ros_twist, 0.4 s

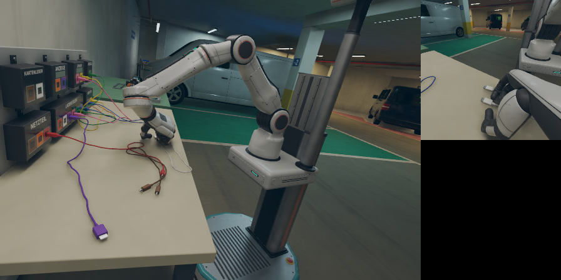R 535 -204 855, 3 -54 -84, -100 -4 -1, 14, tips 24 41 154, 24 92 157, 9 62 105, -14 57 94, -31 56 85. Base. Camera 821 722 1210, -50 -81 -31, -86 47 18

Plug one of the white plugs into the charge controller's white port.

twist: {linear: {x: 0.022, y: 0.012, z: -0.008}, angular: {x: 0.00, y: 0.00, z: 0.00}}
gripper: {position: 0.014}
thumb: {thumb_x: 0.000, thumb_y: 0.000, thumb_z: 0.000}
index: {index_x: 0.000, index_y: 0.000, index_z: 0.000}
middle: {middle_x: 0.000, middle_y: 0.000, middle_z: 0.000}
ring: {ring_x: 0.000, ring_y: 0.000, ring_z: 0.000}
little: {little_x: 0.000, little_y: 0.000, little_z: 0.000}
cmd_vel: {linear: {x: 0.000, y: 0.000}, angular: {z: 0.000}}
